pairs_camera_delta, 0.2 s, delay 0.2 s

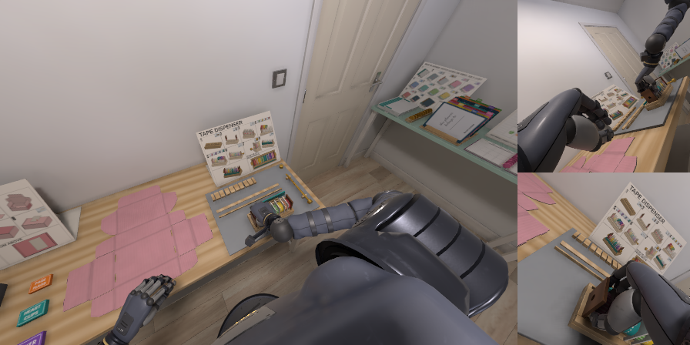R -11 195 742, -11 48 87, -46 -80 38, 25, tips 15 18 124, 15 73 126, 6 45 63, -10 43 56, -22 42 51. L -272 349 528, 35 -12 93, -28 93 23, 5, tips 15 -37 125, 21 -57 125, 4 -57 126, -13 -58 122, -28 -59 109. Base. Head -34 49. Camera 759, 0 -66 -75

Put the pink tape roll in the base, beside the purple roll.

R: position x=+0 y=+1 z=+1 rotation rx=+0.0 ry=+0.1 rz=+0.0 grip=+7 thumb thumb_x=+0 thumb_y=-5 thumb_z=+0 index index_x=+0 index_y=+5 index_z=+0 middle middle_x=+0 middle_y=+0 middle_z=+0 ring ring_x=+0 ring_y=+0 ring_z=+0 little little_x=+1 little_y=+0 little_z=+0 | L: position x=+0 y=+0 z=+0 grip=-1 index index_x=+0 index_y=+0 index_z=+0 middle middle_x=+0 middle_y=+1 middle_z=-1 ring ring_x=+0 ring_y=-1 ring_z=+0 little little_x=+0 little_y=+0 little_z=+0 | base forward=+0 left=+0 turn_left=+0.0 | head pan=+0.1 tilt=+0.0
